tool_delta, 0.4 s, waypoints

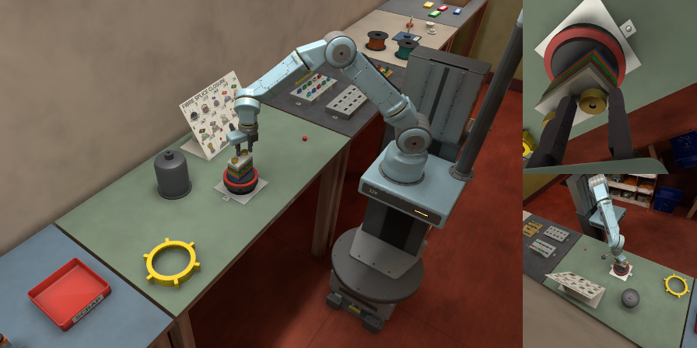R -43 890 1153, 0 100 1, 87 0 50, 35. Camera 1040, 0 66 75, 100 0 0

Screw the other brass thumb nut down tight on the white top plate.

R503496500500500483465
